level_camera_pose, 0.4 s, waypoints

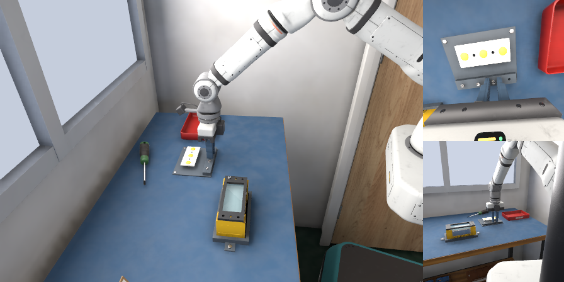R -20 545 787, 1 100 0, 20 0 98, 15. Camera 1371, -2 54 84, 100 3 0
R495636447501600500520500598015

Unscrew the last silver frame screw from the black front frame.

R495635447501600500522500598015
